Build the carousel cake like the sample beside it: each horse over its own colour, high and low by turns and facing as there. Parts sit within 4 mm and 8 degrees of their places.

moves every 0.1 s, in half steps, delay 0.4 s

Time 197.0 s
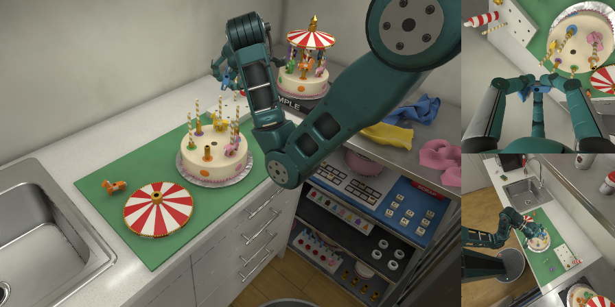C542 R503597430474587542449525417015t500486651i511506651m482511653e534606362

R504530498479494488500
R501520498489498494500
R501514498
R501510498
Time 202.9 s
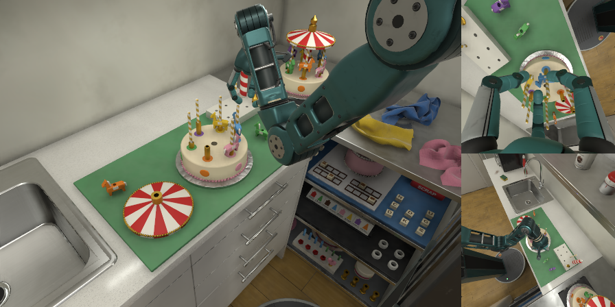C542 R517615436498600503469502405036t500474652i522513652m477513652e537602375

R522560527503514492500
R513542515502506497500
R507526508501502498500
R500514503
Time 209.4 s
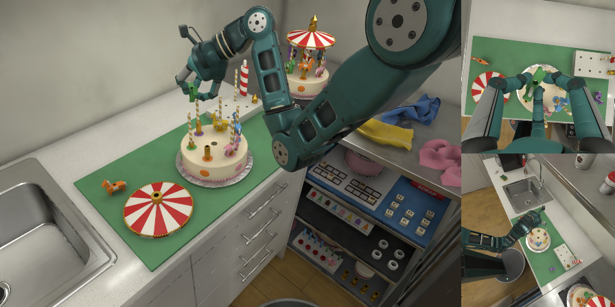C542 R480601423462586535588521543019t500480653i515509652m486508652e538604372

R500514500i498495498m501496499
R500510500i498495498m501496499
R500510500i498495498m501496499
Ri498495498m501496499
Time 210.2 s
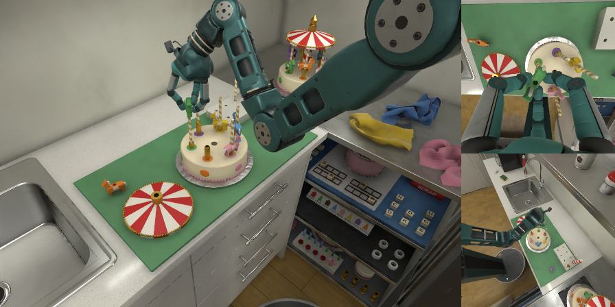C542 R477609418488599505595510528019t500480653i515509652m486508652e529597379

Ri498495498m501496499
R500502500500498500500i498495498m501496499
R500502497504494501500i498495498m501496499
R500504497507492501500i498495498m501496499
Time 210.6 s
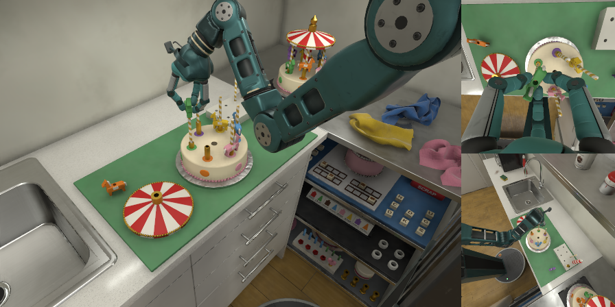C542 R477609418488599506595510528019t500480653i515509652m486508652e529597379

R500506497506494499500i498495498m501496498
R501506498503496500500i498495499m501496499
R501506498i498495499m501496499
R500508500i498495498m501496499
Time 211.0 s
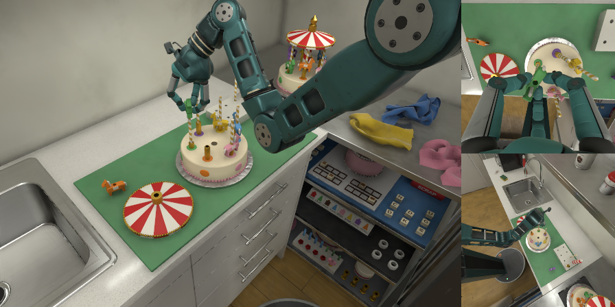C542 R477609418488599507595510531019t500480653i515509652m486508652e529597379

R500510500i498495498m501496499
R500514500i498495498m501496499
R500518500i498495499m501496499
R500526500i498495499m501496499
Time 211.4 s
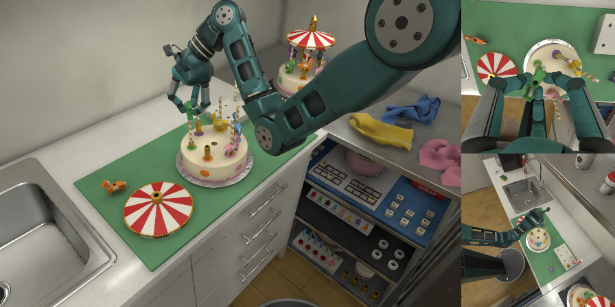C542 R477610418488599509594509534019t500480653i515509652m486508652e529598378

R500536500i498495499m501496499
R500550500i498495498m501496499
R500564500i498495498m501496499
R501572498i498495498m501496499
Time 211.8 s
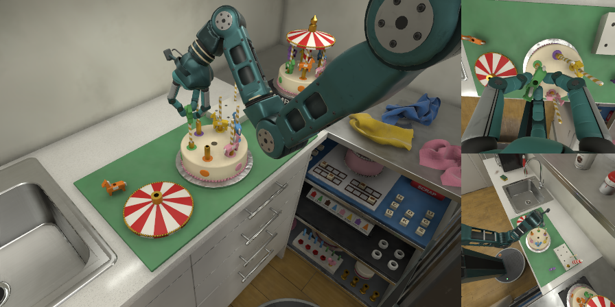C542 R477614418488599509594509534019t500480653i515509652m487508652e530599376

R501566498i498495498m501496499
R502552501i498495498m501496499
R500536500i498495498m501496498
R500522500i498495498m502496498
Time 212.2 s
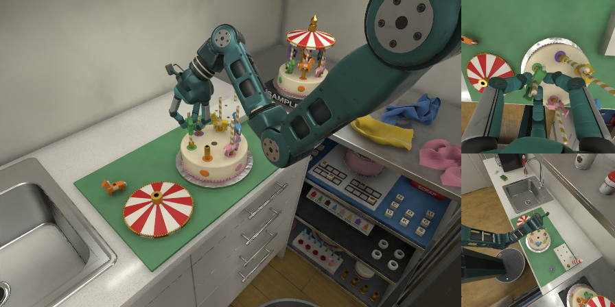C542 R477625418488599509594509534019t500480653i515509652m487508652e533602373

R500512500i498495499m501496499
R500508500i498495498m501496499
R500504500i498495498m501496499
R500504500i498495498m501496499
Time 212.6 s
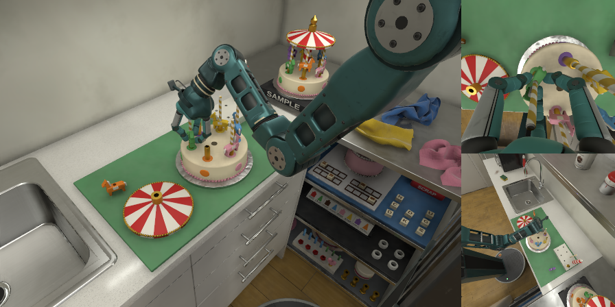C542 R477634418488599509594509533019t500480653i515509652m487508652e535604369

Ri498495499m501496499
Ri498495499m501496499
Ri498495499m501496499
Ri498495498m501496499
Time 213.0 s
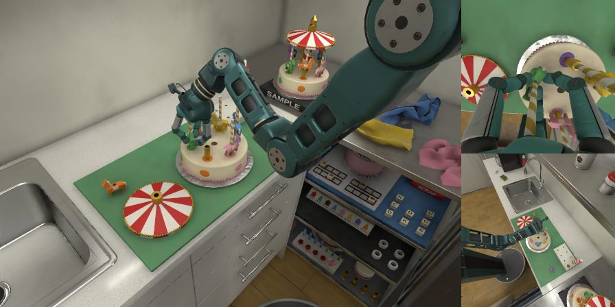C542 R477636418488599509594509533019t500480653i515509652m487508652e536604368

Ri498495498m501496499
Ri498495498m501496499
Rt500504498i499497499m501498499
Rt500500501i500500501m501500500
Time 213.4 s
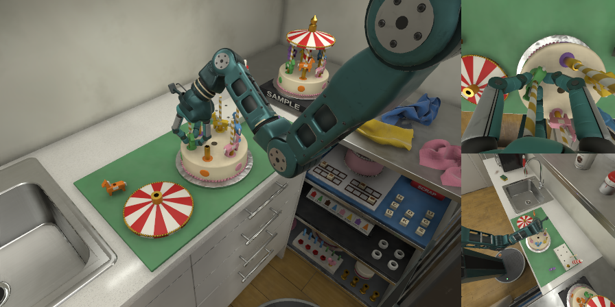C542 R477636418487599509594509534019t500480653i515509652m487508652e536604368

Rt500499500i501501500m499501500
Rt500499500i502501500m498501500
Rt500498499i502501500m497502500
Rt500498499i503502500m497502500
Rt500497499
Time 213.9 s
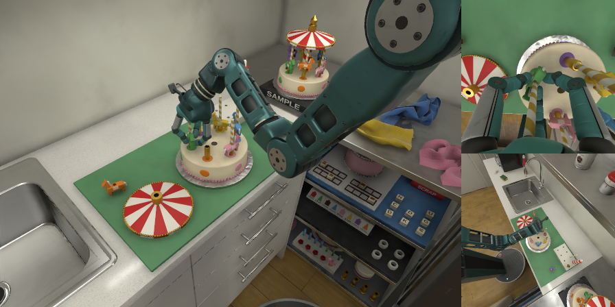C542 R477636418487599509594509534020t500479653i516509652m487508652e536604368

Rt500499500i502501500m496502500
R500494500t500498500i503502500m495503500
R500484500
R500464500m497502501
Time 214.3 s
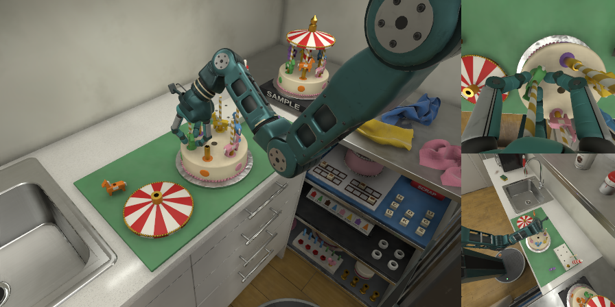C542 R477636418488599509594509534025t500477653i518510652m484509652e536604368

R500440500
R500414500
R500390500
R505386504505502504500i501501501
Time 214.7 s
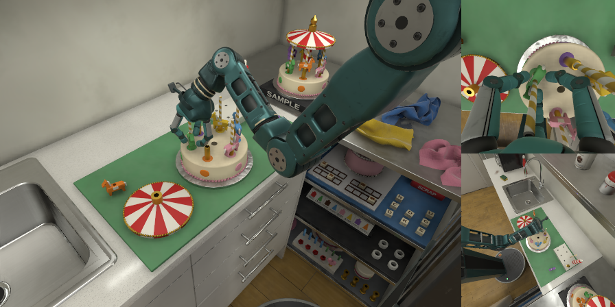C542 R477636418488599509594509534031t500475652i520512652m480512652e536604368

R513398510511504511500
R533424523513508513500
R558456540511514511500
R576486559505522507500
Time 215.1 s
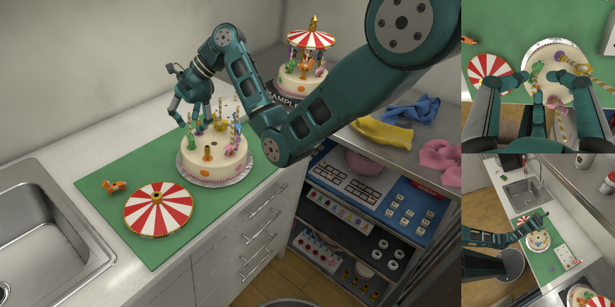C542 R477619418487599509594509534035t500474652i522512652m478513653e532601374

R590512573499528502500
R595528580492532497500
R598538579488534493500
R596542578483534489500
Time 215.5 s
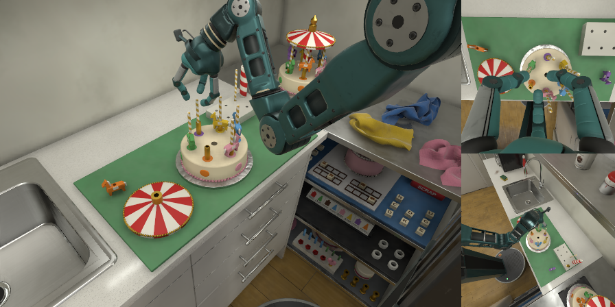C542 R483602423480596518595514529035t500474652i523513653m478513653e533598379

R594544578479534488500
R594548578477534490500
R593552576482532491500
R592558574486534492500
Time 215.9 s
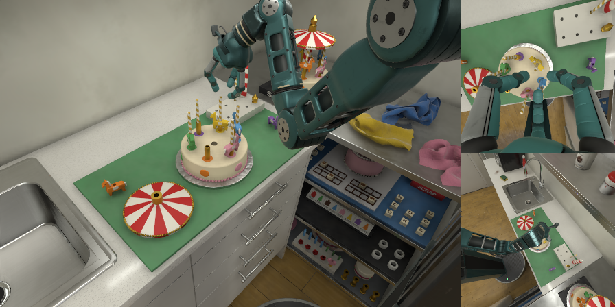C542 R502607438485597517599514508035t500474652i523513653m478513653e543598383

R587568571492534494500
R577578560497532495500
R561586548499526494500
R541582535501520496500
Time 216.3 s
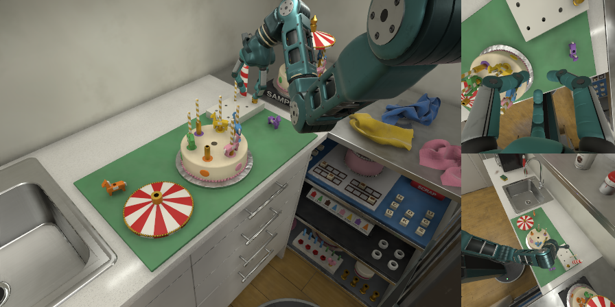C542 R522617454495600504598506483035t500474652i523513653m478513653e550593392

R522570520500512497500
R508550509501504498500
R502530504
R500516500
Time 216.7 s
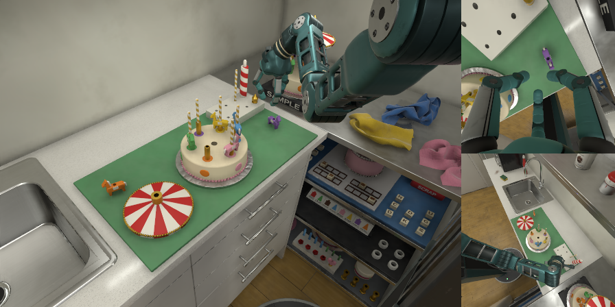C542 R538632466499600500592501461035t500474652i523513653m478513653e556590396

hold
hold
hold
R497508500
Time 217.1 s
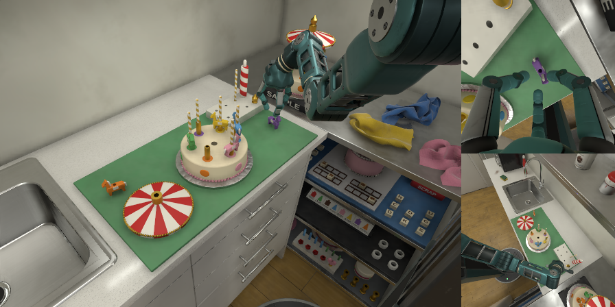C542 R541643469500600499590500457035t500474652i523513653m478513653e557590396

R498516499
R498532499
R500542500
R500542500
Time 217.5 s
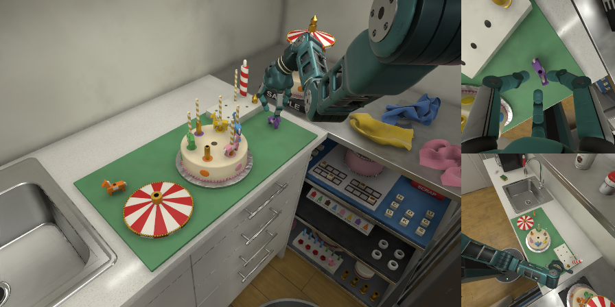C542 R541644469500600500590500457035t500474652i523513653m478513653e557590396

R500534500t500503500i497498500m503498500
R500524500t500505500i495497500m505497500
R500514500t500505500i495497500
R500506500t500505500i495497500m505497500
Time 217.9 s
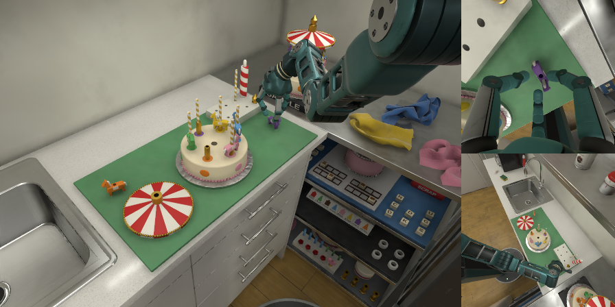C542 R541649469500600500590500457035t500474652i523513653m478513653e557590396

Rt500505500i495497500m505497500
Rt500505500i499499499m501500500
Rt500505500
hold
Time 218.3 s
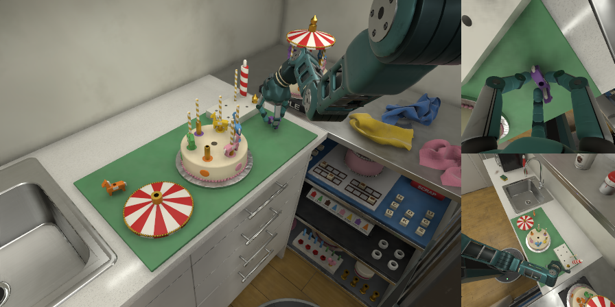C542 R541655469500600500590500457026t500478652i519511653m482511653e557590396

Rt500503498i492495497m507496497
Rt500504497i488493495m510494495
Rm509495496
Ri490495496m506497498
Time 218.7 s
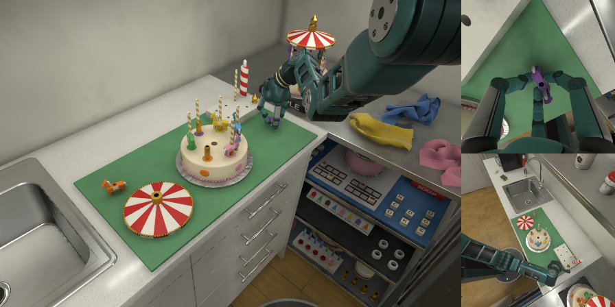C542 R541655469500600500590500457022t500483653i518511653m483510653e557590396

Rm505498498
R500498500m505498498
R500488500m505498498
R500476500503496500500m505498498
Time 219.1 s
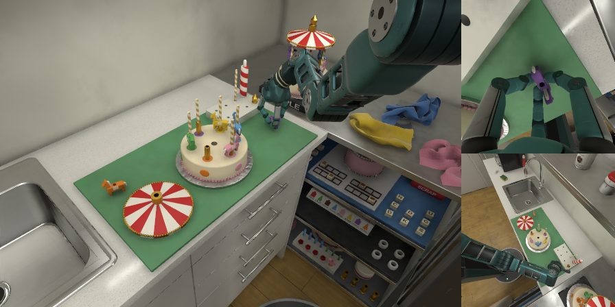C542 R541656469500600500590500457018t500485652i518510653m487508651e557590396

R498458496513484500500m505499498
R498444493524468501500m505499498
R497444488541454499500m506499498
R495450486555446495500m506499498
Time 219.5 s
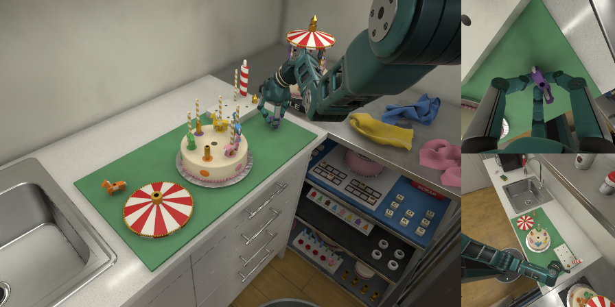C542 R541655469500600500590500457018t500485652i518510653m487508652e557590396

R492458481560442489500i489494496m506499498
R492460481559440483500m506499498
R490464480557440476500i489494495m506500498
R489466481557440469500m506500498
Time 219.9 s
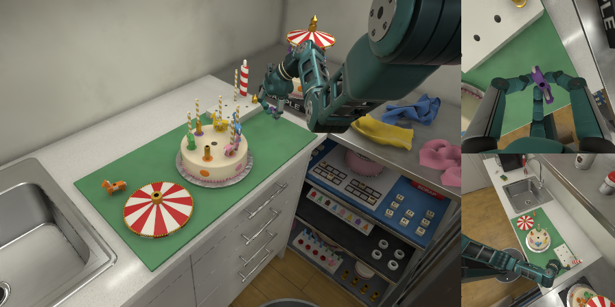C542 R541645469499599517597506476018t500485652i518510653m487508652e557596389

R487466477555442462500m506500498
R484466472552444457500m506500498
R481466470547446450500m506500498
R478468467542446444500m506500498
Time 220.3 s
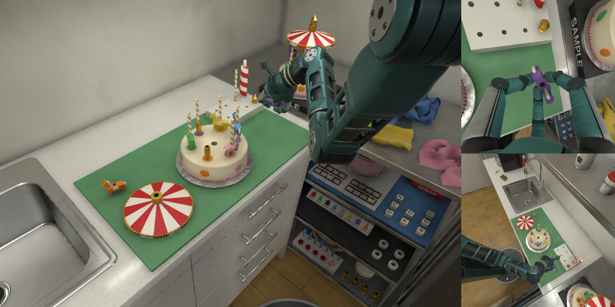C542 R539636466494584554598496518017t500485652i518510654m487508652e558605374

R476470463535446439500m506500498
R474472462529448437500m506500498
R472474461526450434500m506501498
R470476461523450432500m506501498
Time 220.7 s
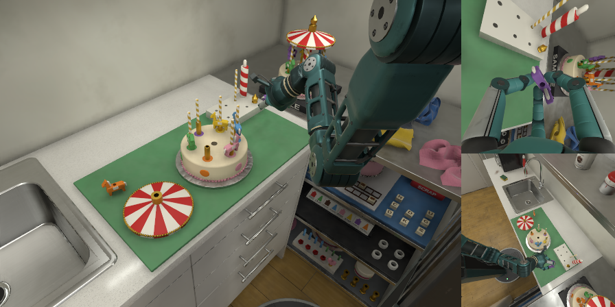C542 R536629462489564576582462544017t500485652i518510653m487508652e556609362

R467474461522450430500m506501498
R463474463519450431500t501502499m506501498
R459474468519450431500m506501498
R458474472519450431500m505501498
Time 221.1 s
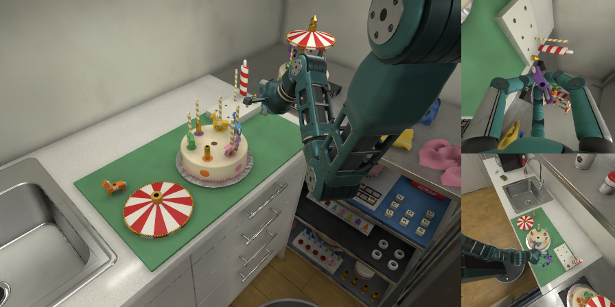C542 R531623454483550585537423553017t500485652i518510653m487508652e554611355

R456476475522450430500m505501498
R453474479523448432500m505501498
R452476480522448433500m505501498
R452476483520448432500i489493494m505501498
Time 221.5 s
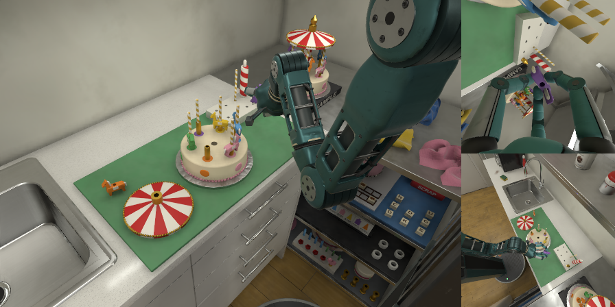C542 R523617446475547584471413540018t500484652i518510653m487508652e551611353

R450476486517446432500m505501498
R449476490515444433500m505501499
R449478493509444433500m505500499
R450480496506444434500m506500499
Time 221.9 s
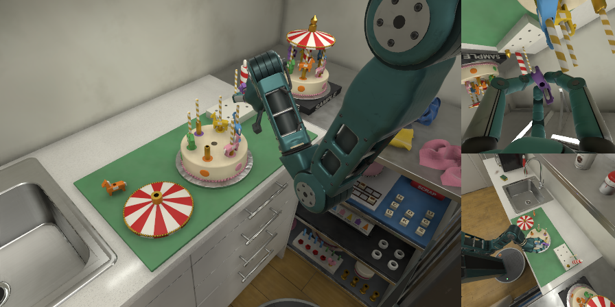C542 R513612441467548581424435508018t500484652i518510653m486508652e548611351

R451480497501442434500m506500498
R451480497495440435500m506500498
R453482499488438437500i489493495m505501498
R451484497483438441500m505501498
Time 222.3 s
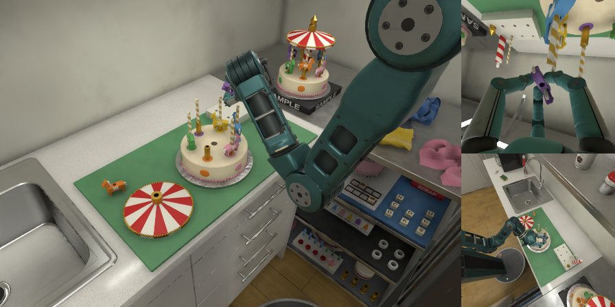C542 R503607438462558573407478469018t500484652i518510653m486508652e544610352

R454488500472442445500m505501498
R453490501461448446500m505501498
R452496503451456449500m505501499
R453504501450466453500m505501499
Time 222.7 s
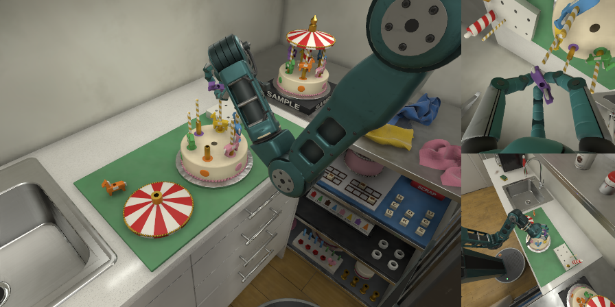C542 R493604437466576555427515433018t500484652i518510653m487508652e535607360

R462514500457476464500m505501499
R473522499467486474500m506500498
R488522499481494485500m505501498
R497516498492498494500m505501498
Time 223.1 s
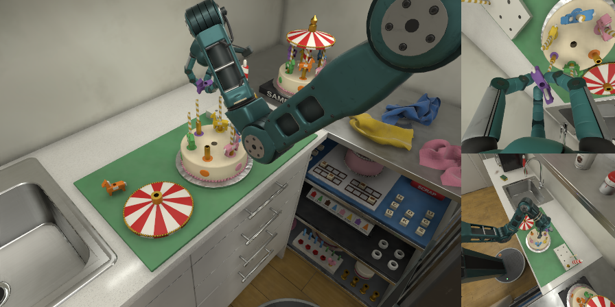C542 R484602436484596523464516408018t500485652i518510653m486508652e520596374

R501512498m505501498
R500512500m505501499
Rm505501499
R500504500i489493495m505501499
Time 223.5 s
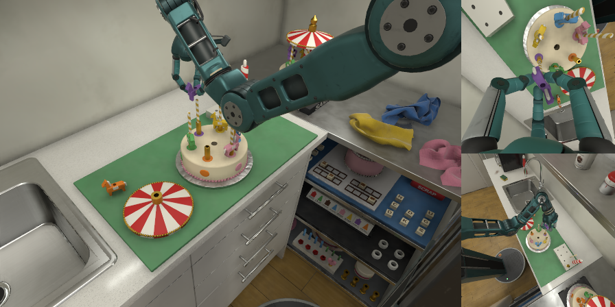C542 R478606436503600497477498403017t500485651i518510653m487508652e512585382

R500502500m505501498
Rm505501498
Rm505501498
Rm505501499
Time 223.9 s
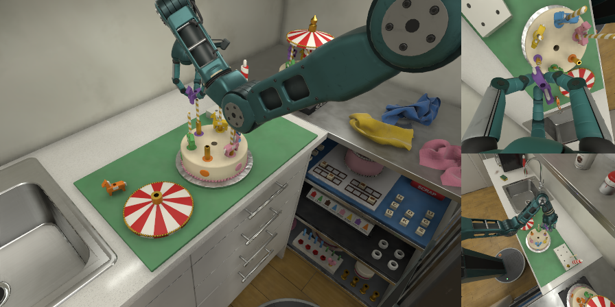C542 R478609436504600497477498403017t500485651i518510653m487508652e512586381

R502500501497502500500m505501499
R503502502493502505500m505501498
R503502505491500508500m505501498
R503502505490500510500m505501498
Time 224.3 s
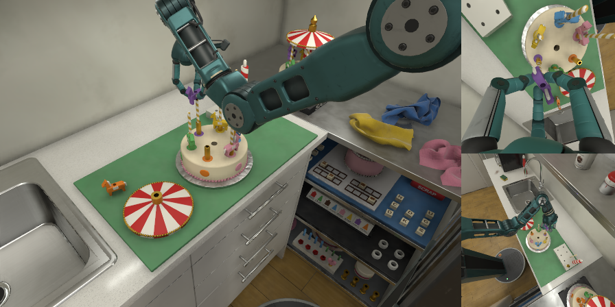C542 R478609436504600497477498403017t500485651i518510653m487508652e512586381

R502500504492500507500m505501499
R502502501495500503500m505501499
Rm505501499
Rm505501498
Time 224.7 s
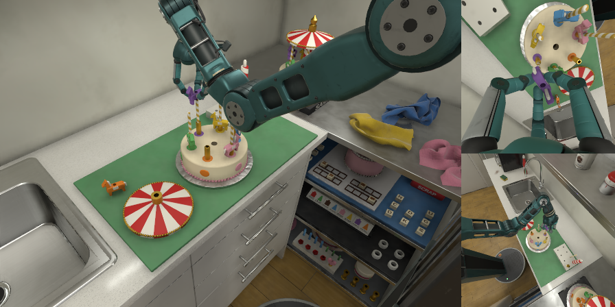C542 R478609436502600494476495403017t500485651i518510653m487508652e513586383

Rm505501498
Rm505501498
Rm505501498
Ri489493495m505501499
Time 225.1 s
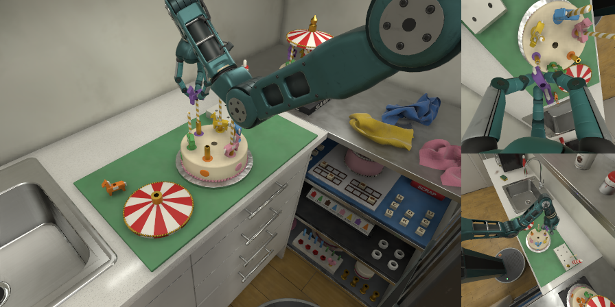C542 R479610436498599489477489403017t500485651i518510653m487508652e514585384

R500502500i489493495m505501499
Ri489493495m505501499
R498504499m505501498
R500506500m505501498
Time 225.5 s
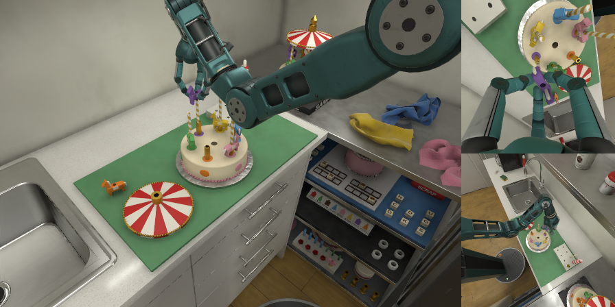C542 R479610436498599489477489403017t500485651i518510653m487508652e514585384

R500508500m505501498
R500510500m505501498
R500514500m505501498
R500522500i489493495m505501499
